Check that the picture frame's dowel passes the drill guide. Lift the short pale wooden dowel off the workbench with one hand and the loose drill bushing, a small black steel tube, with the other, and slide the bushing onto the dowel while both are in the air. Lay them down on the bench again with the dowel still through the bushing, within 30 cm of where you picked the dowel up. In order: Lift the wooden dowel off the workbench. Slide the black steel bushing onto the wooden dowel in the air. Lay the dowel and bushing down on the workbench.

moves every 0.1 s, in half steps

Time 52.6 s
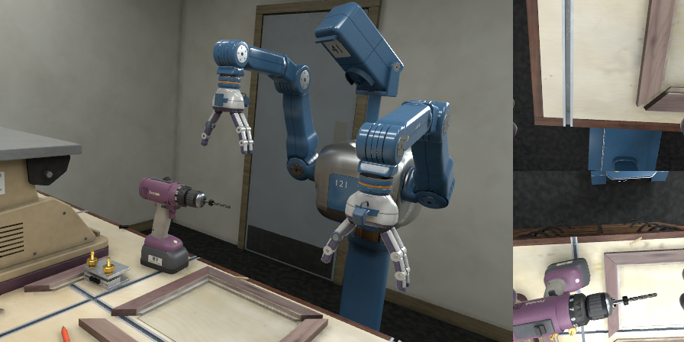C511 R480535509500600500581500442126t500425646i512574647m488574647e530484579 L556577420500600500419500558126t500575645i512426647m488426647e605506490

R504500506 L504498506
R503492503 L503490503
R503480503e469510456 L502482505e477536468
R503466503e470490459 L504468506e477516468
R505452504e470480459 L506452507e477506468
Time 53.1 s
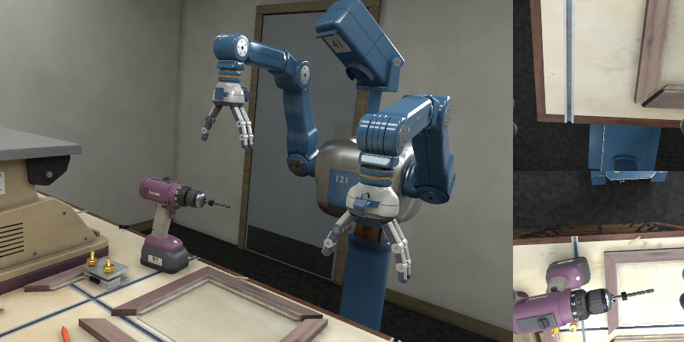C511 R480531509500600500581500442126t500425646i512574647m488574647e531481579 L555572420500600500419500558126t500575645i512426647m488426647e605502490

R504444506e469484456 L508444508e477508468
R504446506e469486456 L505448509e477510468
R503454503e469486456 L505458509e477512468
R503460503e469486456 L505464509e475512466
R503460503e469486456 L506464507e475514466
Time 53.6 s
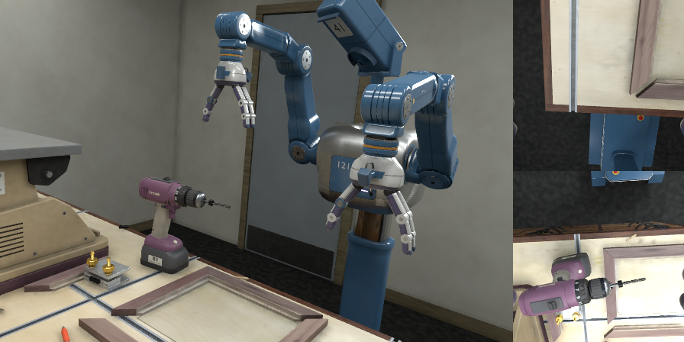C511 R481517509501600500581500442126t500425646i512574647m488574647e531469579 L555558420500600500419500558126t500575645i512426647m488426647e606490490

R502462505e469486456 L507466509e475514466
R504472506e470486459 L507474509e475516466
R504488506e470504459 Le474534465
hold
L507506509
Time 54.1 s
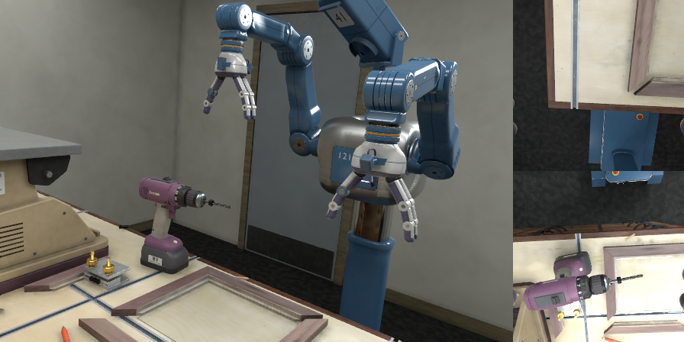C511 R481513509500600500581500442126t500425646i512574647m488574647e531462579 L555554420500600500419500558126t500575645i512426647m488426647e605483490

hold
hold
hold
hold
hold
hold
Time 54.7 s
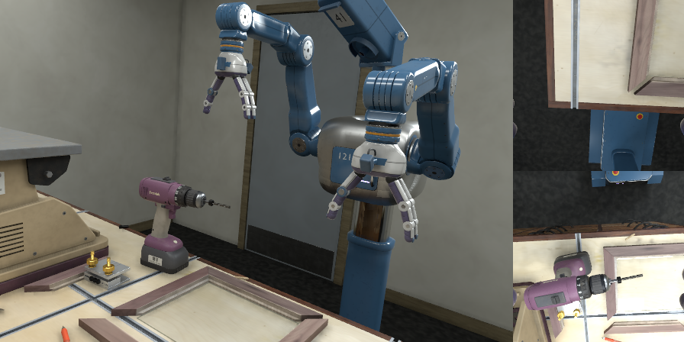C511 R481512509500600500581500442126t500425646i512574647m488574647e531462579 L555554420500600500419500558126t500575645i512426647m488426647e606483490

hold
hold
hold
hold
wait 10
R508522506t500506500i500493500m500493500 L498500514501512507500t500494500i500507500m500507500
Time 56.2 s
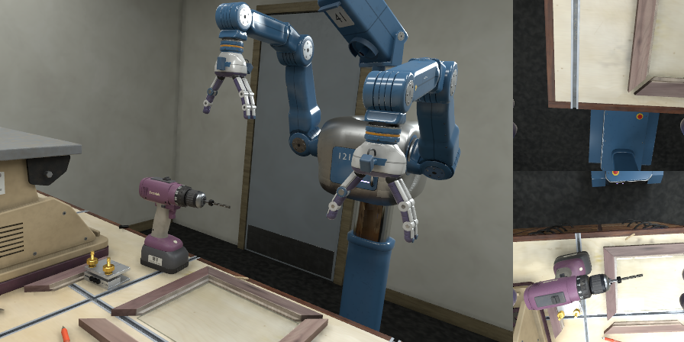C511 R481513509500600500581500442126t500425646i512573647m488573647e531462579 L555554420499600500419500559126t500575646i512426647m488426647e606483490

R513550505t500512500i500488500m500488500 L487498521501524513500t500488500i500512500m500512500
R517574507499502497500t500511500i500489500m500489500 L478498527500536522500t500489500i500511500m500511500
R518590508t500509499i500490499m500490499 L471500531500544526500t500490500i500511500m500511500
R516602509501502498500t500507500i500489500m500489500 L467498532496548531500t500493500i500511500m500511500
R515604506501502498500t500506500i500489500m500489500 L466500533493548532500t500494500i500511500m500511500
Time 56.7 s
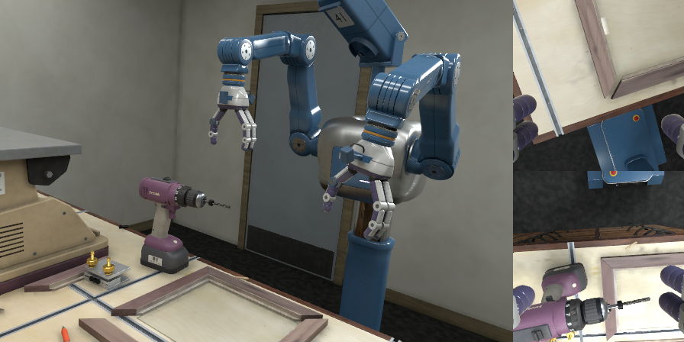C511 R484536510502600501581499441097t500441646i512555647m488555647e533461579 L547554427478598502447486584096t500559646i512445647m488445647e608478494

R511608505499502497500t500506500i500488500m500488500 L464498533490548533500t500495500i500511500m500511500
R507610505t500507500i500489497m500489497 L464500533488550534500t500494499i500511497m500511497
R503606503t500507500i500489492m500489492 L464500533486548533500t500493500i500511493m500511493
R501606503500502500500t500508500i500487485m500487485 L464500533484546532500t500492500i500512487m500512487
R501606503t500509497i500488487m500488487 L466500533481546533500t500491498i500512487m500512487
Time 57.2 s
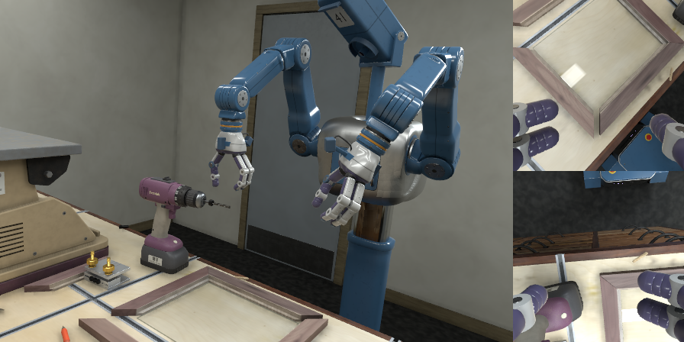C511 R485565510504600501580498439066t500452646i512534636m488534636e528465572 L536554435452588506493489599067t500549646i512464637m488464637e611474497

R501608503t500509493i500489492m500489492 L466500533479546534500t500491494i500511491m500511491
R501608503498500499500t500509490i500490497m500490497 L464500535474544535500t500491491i500510496m500510496
R499606502t500513486i500488499m500488499 L464500535472542536500t500490488i500509499m500509499
R499604502t500511490i500493500m500493500 L464500535472538536500t500489489i500508499m500508499
R505602498500500500500t500508494i500495500m500495500 L464500533470536535500t500491493
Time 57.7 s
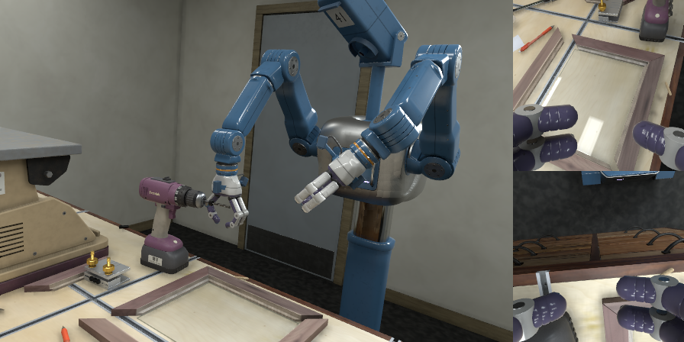C511 R484592510504600501580497439035t500469631i512520631m488520631e519476561 L526555442432573509527514595038t500533633i512478631m488478631e611473499

R521590481501502498500t500506499i500496500m500496500 L464500533467536536500t500493497i500505500m500505500
R536566461t500505500 L464500533465534537500t500494499i500504500m500504500
R553540447498502499500t500507500 L464502535462532538500t500495500
R563516440t500507500 L467500532464528535500t500493500
R563502440499500497500t500506500 L470498531464524533500
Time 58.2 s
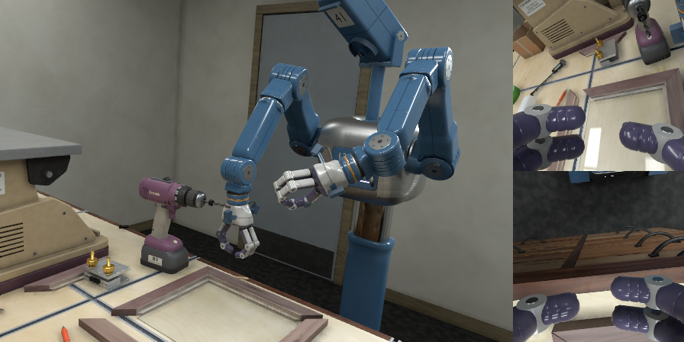C511 R494608499505600501578497438022t500478630i512517631m488517631e525488545 L515555449415551511542553574023t500523630i512483630m488483630e606475500

R555498447t500500499 L472500529468520530500t500495500
R542508462497500497500t500501499i500498499m500498499 L474500526471516527500t500500499i500501500m500501500
R530522476t500499500i500499500m500499500 L480500522478512521500t500498498i500503499m500503499
R515524489499500497500t500503499i500498499m500498499 L487500516485508515500t500499500i500501500m500501500
R508520497t500502500i500501500m500501500 L493498512489506511500i500499500m500499500
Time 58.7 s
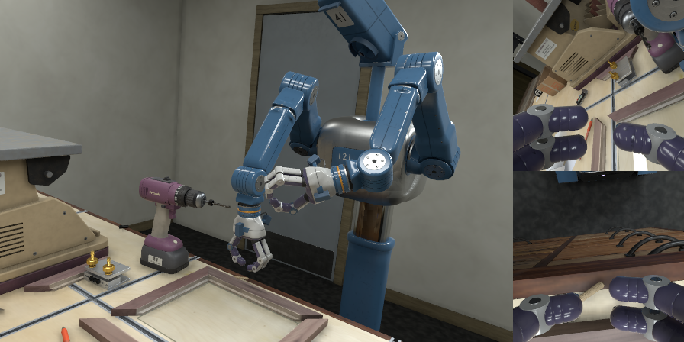C511 R503613489507600502578496438017t500481629i512515630m488515630e532494539 L509555454407534513536577553017t500519629i512485630m488485630e601478500

R506510502 L496498509t500499501
Rt500501501
hold
hold
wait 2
R507496505 L504496506
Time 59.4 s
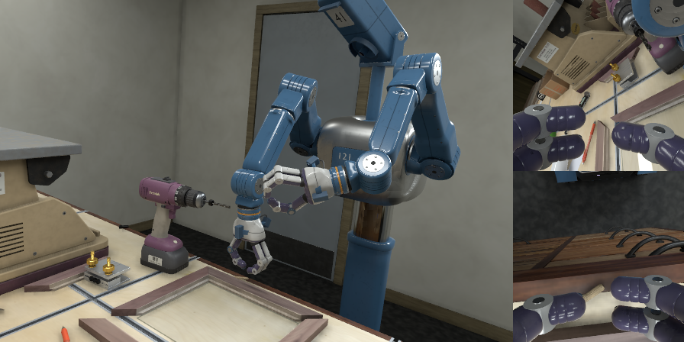C511 R503614489507600501578496438017t500482629i512516630m488516630e532495538 L508555455407534513535578551018t500518629i512483630m488483630e600479500

R508494506 L505496509
hold
hold
R506498502
L500498504
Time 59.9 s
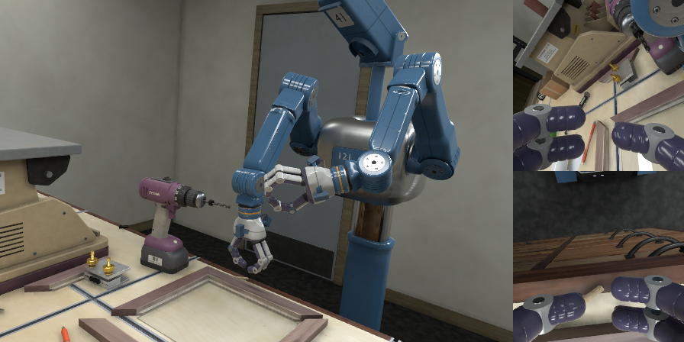C511 R503614489507600501578496438017t500482629i512516630m488516630e532494538 L509555455407534513535578551018t500518629i512483630m488483630e600478501

R506500502
R506504502
R506508502
R506510501
R504508500499502497500
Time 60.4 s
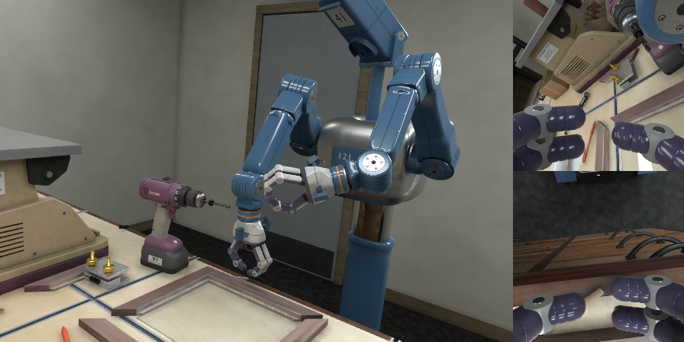C511 R503616489507600501578496438017t500482629i512516630m488516630e531496538 L508555455407534513535578551018t500518629i512483630m488483630e600478501

R504508500
R506510502
R506510502
R506508502
R506508502
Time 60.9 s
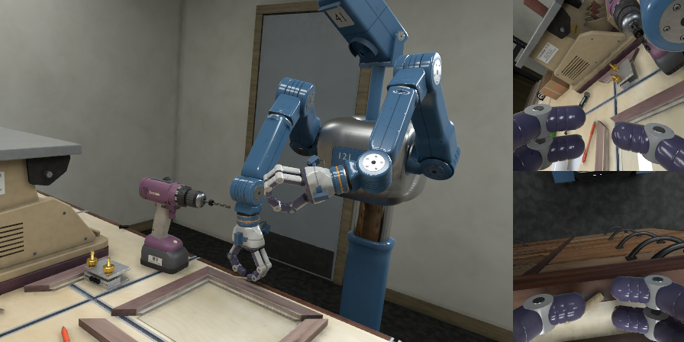C511 R503619488508600501577495437017t500482629i512516630m488516630e530498537 L508555455407534513535578551018t500518629i512483630m488483630e600478501

R506510502
R506510502
R506508502
R505498504
R506496502 L503500503
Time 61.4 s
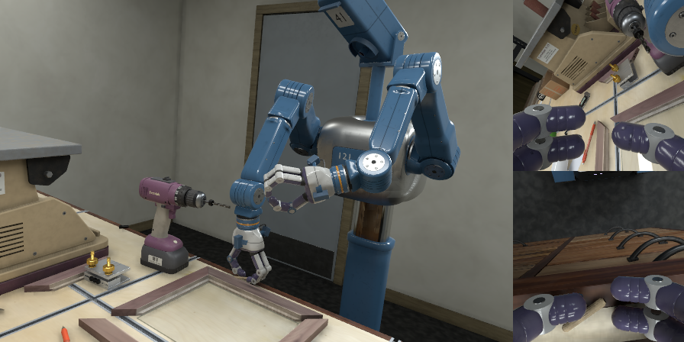C511 R503621489507600501577495437017t500483629i512516630m488516630e529499536 L509555455407534513535578551018t500518629i512483630m488483630e600478501

hold
hold
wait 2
Rt500502500i500498500m500498500
R507498503500500500500t500505500i500495500m500495500
R510498507
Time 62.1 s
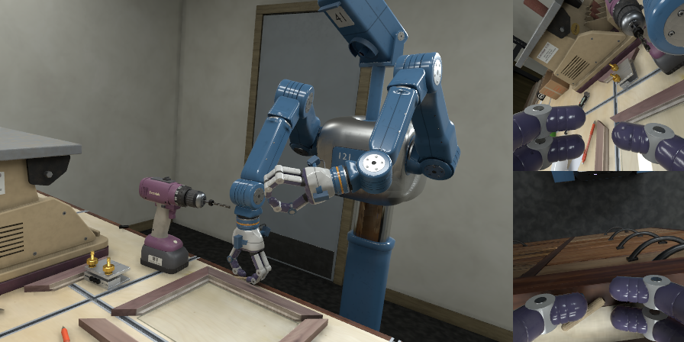C511 R503621488507600501577495437013t500485629i512515630m488515630e530499536 L509555455407534513535578551018t500518629i512483630m488483630e600478500

Rt500504500i500495500m500495500
Rt500503500i500495500m500495500
Rt500503500i500495500m500495500
Rt500503500i500495500m500495500
Rt500504500i500495500m500495500
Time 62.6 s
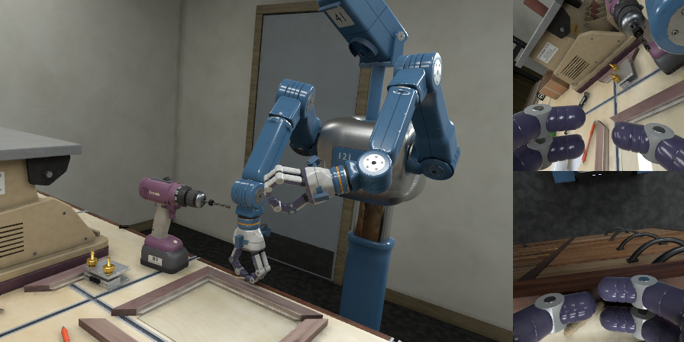C511 R503621489507600501577495437001t500490629i512508630m488508630e530499536 L509555455407534513535578551018t500518629i512483630m488483630e600478500

R507498503t500504500
R507500503t500500499i500500499m500500499
Rt500501498i500500499m500498498
Ri500500499
Rt500502499i500499500m500497499
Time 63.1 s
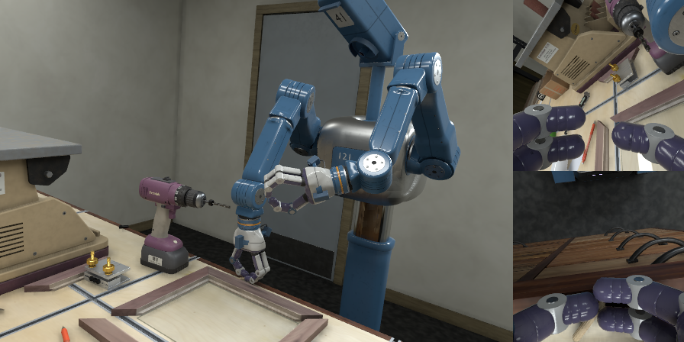C511 R503621489507600501577495437000t500491629i512505629m488506630e530499536 L509555455407534513535578551018t500518629i512483630m488483630e600478500

hold
Ri500499500
hold
hold
R505492504
R505484504
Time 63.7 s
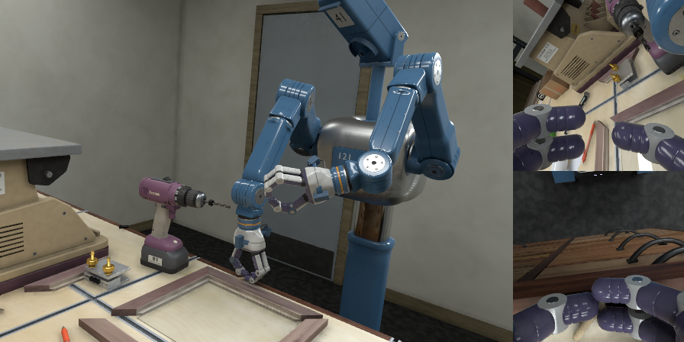C511 R503621489507600501577495437000t500491629i512504629m488506630e530499536 L509555455407534513535578551018t500518629i512483630m488483630e600479500

R506478502
R506474502
R506468502
R506464502
R506452502
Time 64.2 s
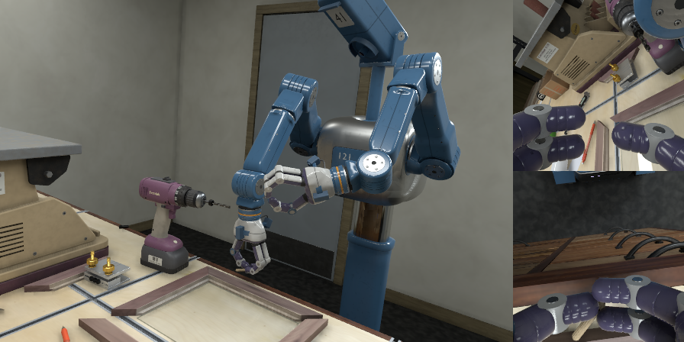C511 R503614489507600501577495437000t500491629i512504629m488506630e532494538 L509555455407534513535578551018t500518629i512483630m488483630e600479500

R502442510499496497500
R490432539494480493500
R477426570490464487500
R469428589487450484500
R469428589484442482500
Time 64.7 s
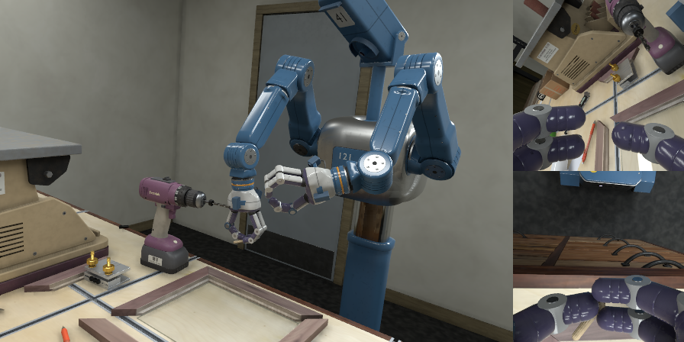C511 R499596501515599497589485457000t500491629i512504629m488506630e527479552 L509555455407533513535578551018t500518629i512483630m488483630e600479500

R490418554482442481500
R511402509481444483500
R529398462479448487500
R537400429479450489500
R531414411475450487500
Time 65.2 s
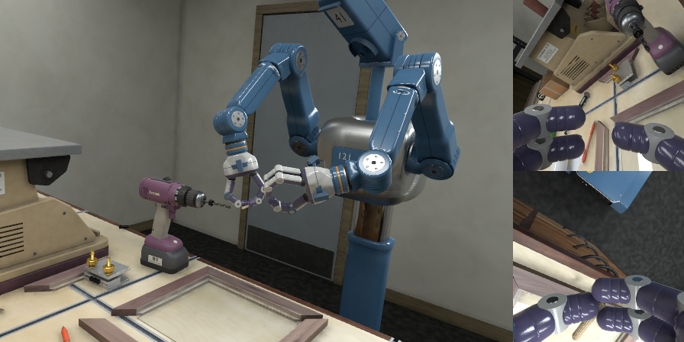C511 R502572500531594490595469508000t500491629i512504629m488506630e526471564 L509555455407534513535578551018t500518629i512483630m488483630e600479500

R518424401471446486500
R507438397469446485500
R504452399469452487500
R507474412476464490500
R511494429483478493500
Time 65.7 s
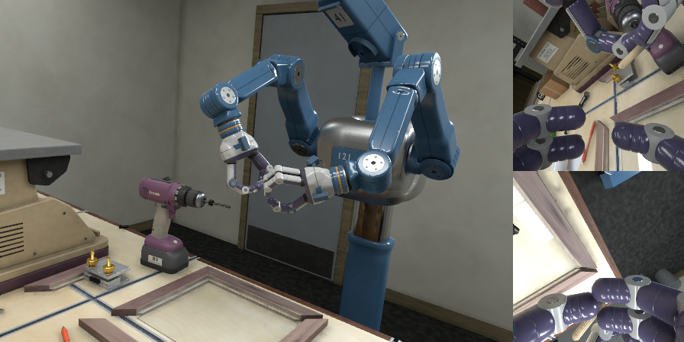C511 R504557473547587486577468555000t500491629i512504629m488506630e522482552 L508555455407534513535578551018t500518629i512483630m488483630e600478500

R513510453 L504496506
R512514477497498497500
R509508495
hold
hold
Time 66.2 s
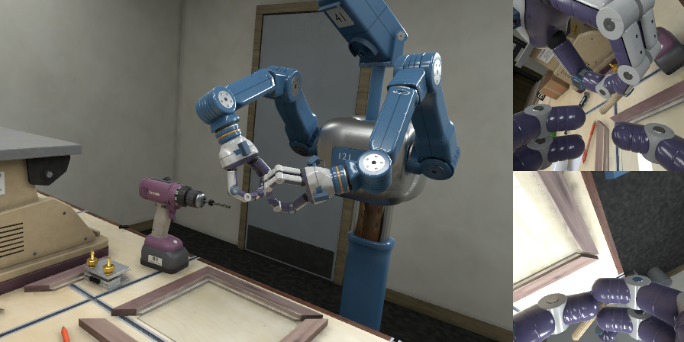C511 R505559465549586485574468559000t500491629i512504629m488506630e520489546 L508555455407534513535578551018t500518629i512483630m488483630e600478501

R508500508
R508502508
hold
hold
hold
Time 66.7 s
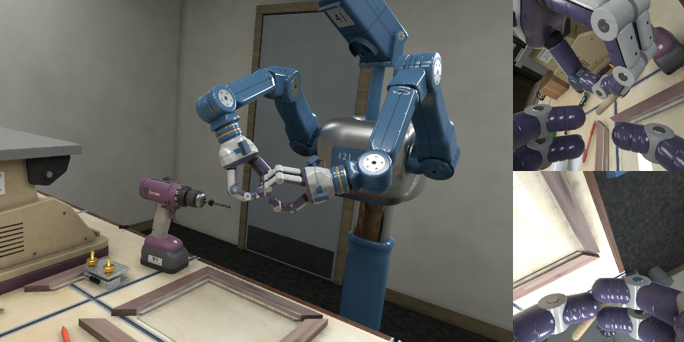C511 R505558465549586484574469559000t500491629i512504629m488506630e520490546 L509555455407534513535578551018t500518629i512483630m488483630e600478501

hold
R507506514
hold
hold
hold
L496502505500498500500
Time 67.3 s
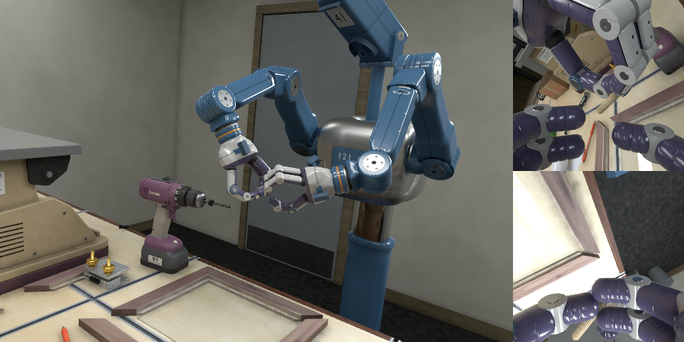C511 R505559465549586484574469559000t500491629i512504629m488506630e520489546 L509555455407534513535578551018t500518629i512483630m488483630e600478501

L491506507502496501500
L485508509503496499500
L483506510503496499500
L483504508
L487502505
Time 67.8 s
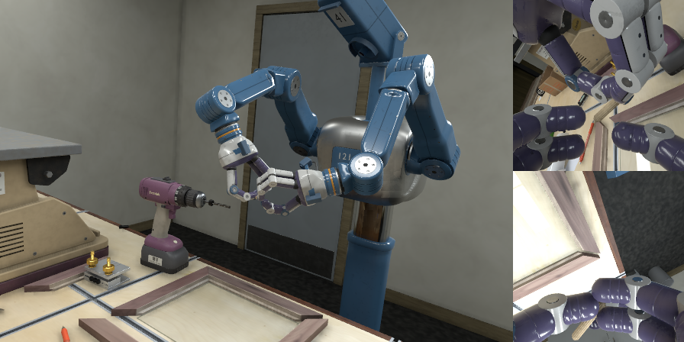C511 R505559465549586484574469559000t500491629i512504629m488506630e520489546 L505557456407534510534577554018t500518629i512483630m488483630e596480502

L493502506
L497500507
hold
L499498506
Ri500499500m500496498
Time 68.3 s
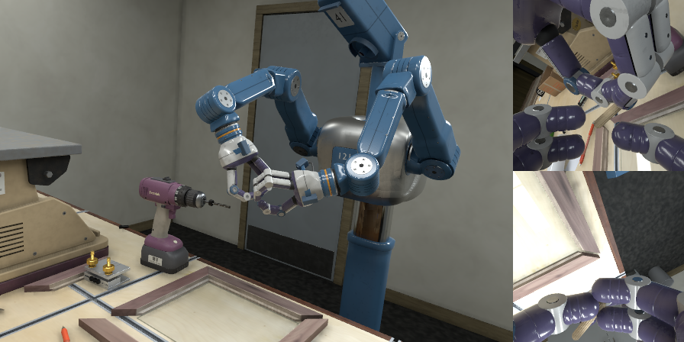C511 R505559465549586484574469559000t500492629i512504629m488506630e520489546 L503557456406534510534577554018t500518629i512483630m488483630e595481503

hold
Lt500495500i500505500m500505500
hold
L503498503499500502500t500495500i500505500m500505500
Lt500497500i500505500m500505500
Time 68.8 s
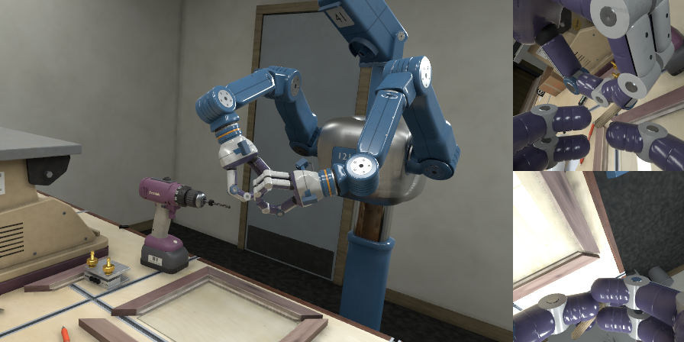C511 R505559465549586484574469559000t500491629i512503630m488505630e520489546 L503557456406534510534577554009t500513629i512487630m488487630e595481503

Lt500497500i500505500m500505500
Lt500497500i500505500m500505500
Lt500496500i500505500m500505500
Lt500496500i500504500m500504500
Lt500496500
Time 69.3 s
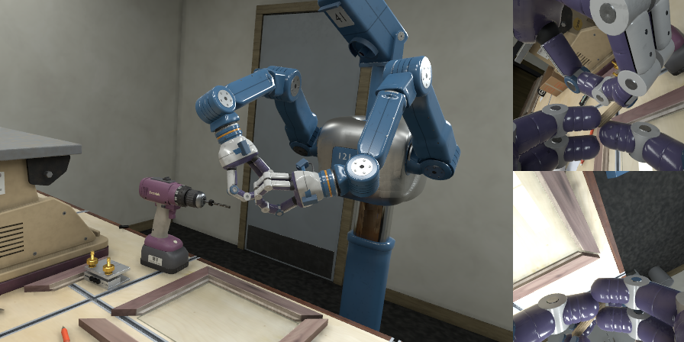C511 R505559465549586484574469559000t500491629i512503630m488505630e520489546 L503558456406533510533578554000t500509630i512493631m488494631e595481502

Lt500500499i500501499m500500499
Lt500499497i500503497m500501498
Rt500502500m500497499 Lm500501499
Rt500501500m500499500 Lt500497498i500503498m500502499
Rt500499500i500501500m500501500 Li500503499m500502500
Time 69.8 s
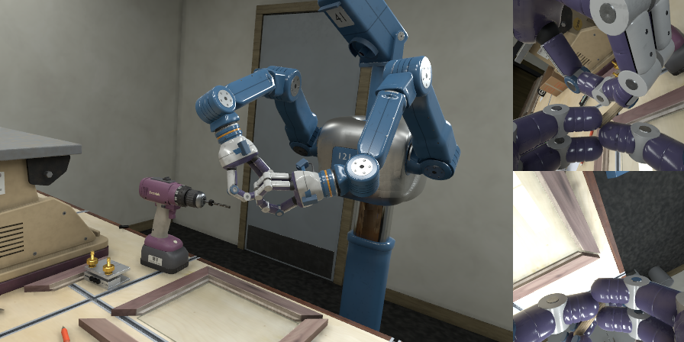C511 R505559465549586484574469559000t500491629i512503630m488506631e520489546 L503558456406533510533578554000t500509629i512494630m488496629e595481502

Rt500497499i500504500m500503499
Rt500494500i500506500m500505499
Rt500487501i500514501m500513500
Rt500491501
Rt500495500i500509501
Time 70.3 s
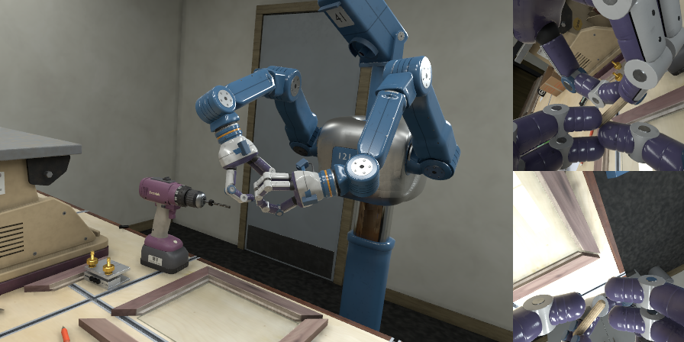C511 R505559465549586484574469559018t500480630i512515630m488516630e520489546 L503558456406533510533578554000t500509629i512494630m488497629e595481502

Rm500503500
hold
hold
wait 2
R506500516
R504494521
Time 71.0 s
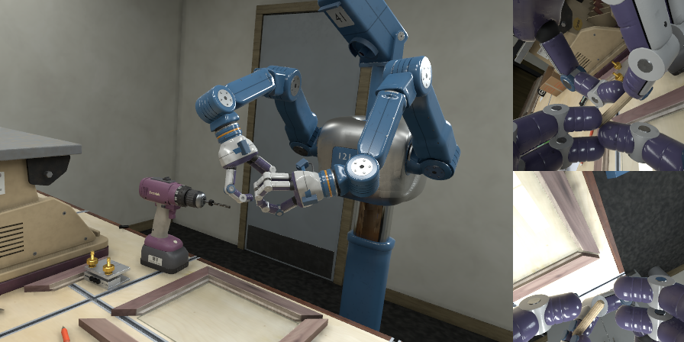C511 R504558466549586484574469559022t500480630i512519631m488519631e520489547 L503558456406533510533578554000t500509629i512494630m488497629e595481502

R502488527500500500500
R499484532
R494480541
R485482550502502501500
R470492570507508503500
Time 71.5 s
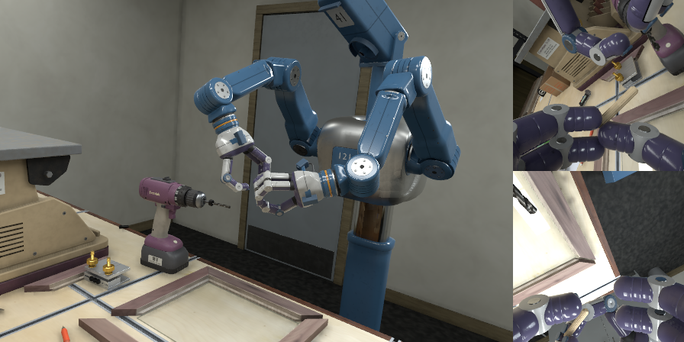C511 R501554475548586484575469558022t500480630i512519631m488519631e520483553 L503558456406533510533578554000t500509629i512494630m488497629e595481502

R454504589510514507500
R439516602513520510500
R432522610515522511500
R430524614515522511500
R430526614515522511500
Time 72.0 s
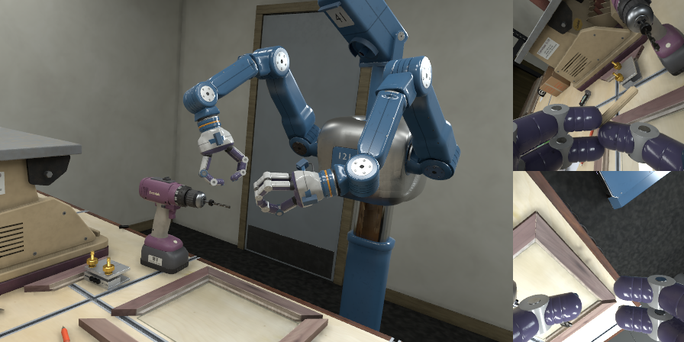C511 R484560502539591486586469539022t500480630i512519631m488519631e511474571 L503558456406533510533578554000t500509629i512494630m488497629e595481502

R431526612515524511500
R429526616517524512500
R427526617516524513500
R423528615514526513500
R418534606514526513500
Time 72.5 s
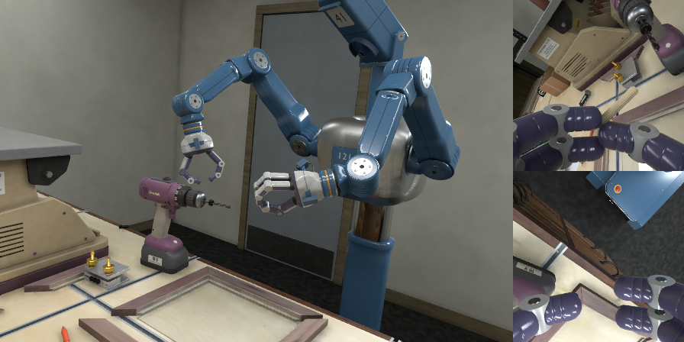C511 R465568530528595490595474516022t500480630i512519631m488519631e497475597 L503557456406533510533578554000t500509629i512494630m488497629e595481502

R410542599514526513500
R404548583514526513500 L502498505
R397554574514526513500
R396556567514526513500
R395556564512526514500
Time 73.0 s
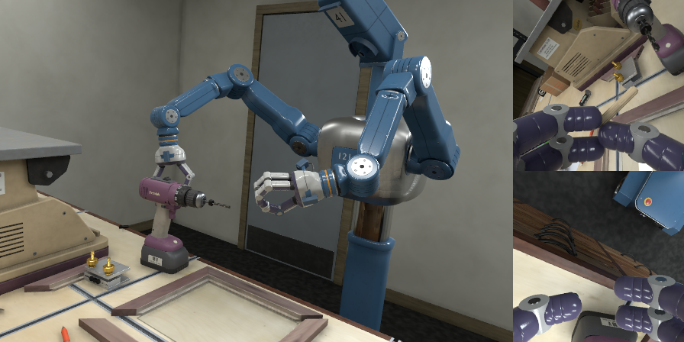C511 R438582548517598494598482492022t500480630i512519631m488519631e484489608 L503557456406533510533578554000t500509629i512494630m488497629e595481502

R395558562509526515500
R395558564509526515500
R395556562509526515500
R398558561509526515500
R407558556507524514500
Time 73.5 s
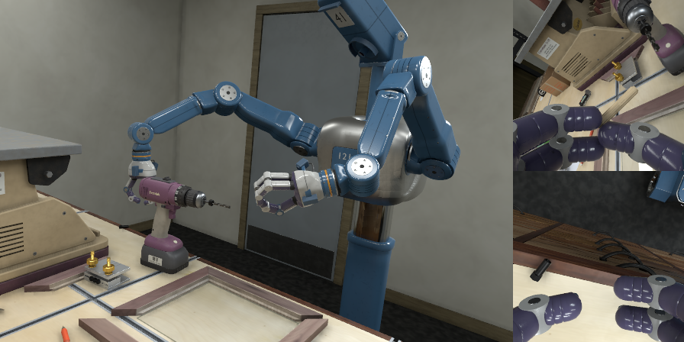C511 R410598562507600498595493469022t500480630i512519631m488519631e475505603 L503557456406533510533578554000t500509629i512494630m488497629e595481503

R415560553505522513500
R442562539504516510500
R472560525503510508500
R496544514
R509526510
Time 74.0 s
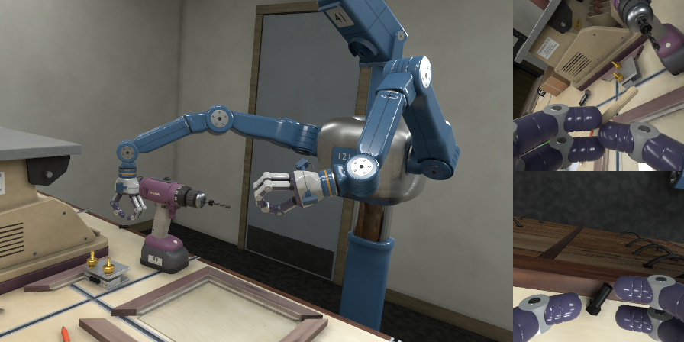C511 R397614567501600500592499460022t500480630i512519631m488519631e471523593 L503558456406533510533578554000t500509629i512494630m488497629e595481503

R513510510
hold
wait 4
R513492510
hold
R513492510
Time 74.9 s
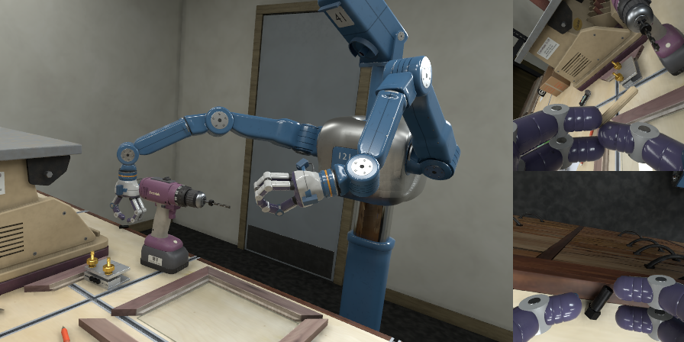C511 R397615567501600500592499461022t500480630i512519631m488519631e471525593 L503557456406533510533578554000t500509629i512494630m488497629e595481502

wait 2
R513496510
R514500508501504503500
R517502507501506503500
R517502507
R516504509499506502500
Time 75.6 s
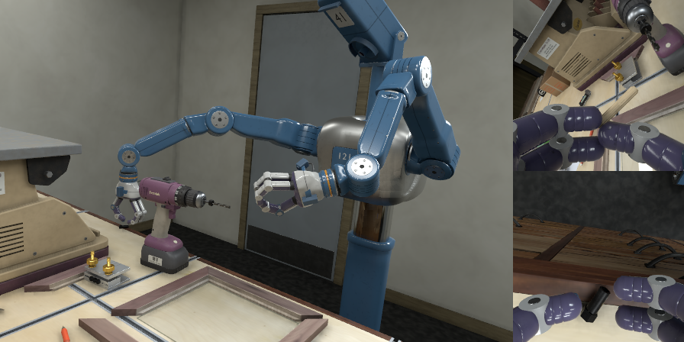C511 R398616566500600500591500459022t500480630i512519631m488519631e471524592 L503557456406533510533578554000t500509629i512494630m488497629e595481502

R513504510
R512504512502502501500
R513506510
R513506510
R511504511
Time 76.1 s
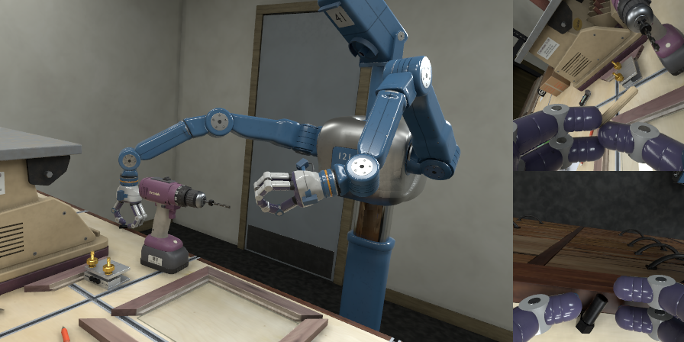C511 R398620566500600500591500458022t500480630i512519631m488519631e471526592 L503557456406533510533578554000t500509629i512494630m488497629e595481502

R511504511
R512504512
R513502510
R512492512 L503498503
R512492512
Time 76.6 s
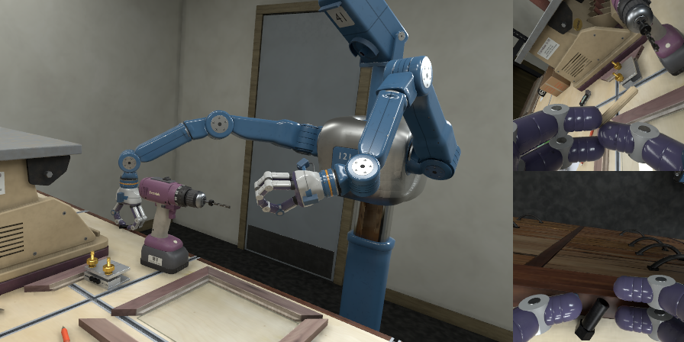C511 R398621566500600500591500458022t500480629i512519631m488519630e471527591 L503557456406533510533578553000t500509629i512494630m488497629e595481502

L500500504
hold
hold
hold
Rt500506500i500495500m500495500
Lt500498499i500504498
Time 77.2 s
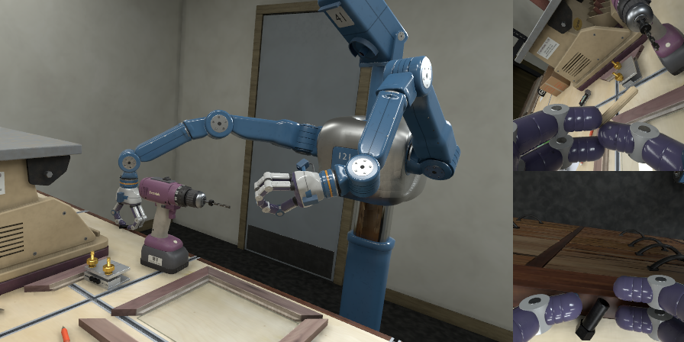C511 R398621566500600500591500458020t500481630i512518631m488518630e471527591 L503558456406533510533578554000t500509629i512494630m488497629e595481502

Rt500506500i500495500m500495500
Ri500495500m500495500
R513496510t500502500i500495500m500495500
Rt500503500i500495500m500495500
Rt500503500i500495500m500495500
